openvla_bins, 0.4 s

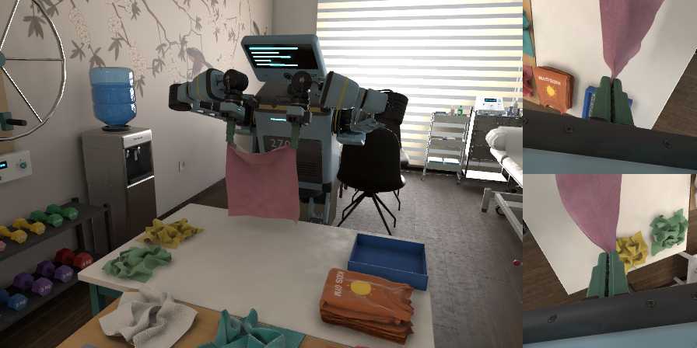R -113 -126 1349, -11 99 3, -36 -1 -93, 2. L 110 -97 1264, -12 99 3, 35 2 94, 2. Base. Camera 1420, 2 -96 -28

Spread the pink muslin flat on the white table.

109 143 79 114 125 133 0 114 144 78 116 125 132 0 128 128 128
